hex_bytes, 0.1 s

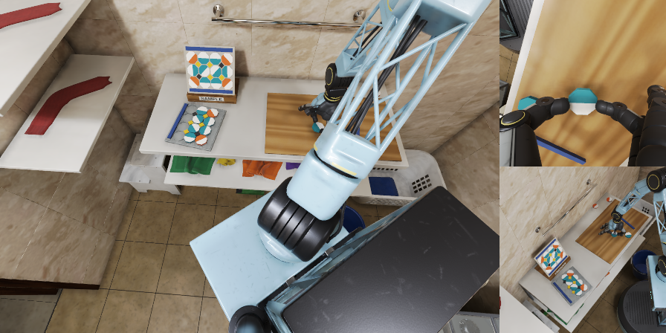R 300 805 643, -1 100 3, -35 -3 94, 41, tips 0 -33 158, 30 115 165, 0 31 161, -30 115 165. Camera 854, 0 88 48, 100 0 0

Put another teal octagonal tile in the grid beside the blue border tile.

9268B57C67FD80768ED3D80080080080080C7F28008008008008107F5
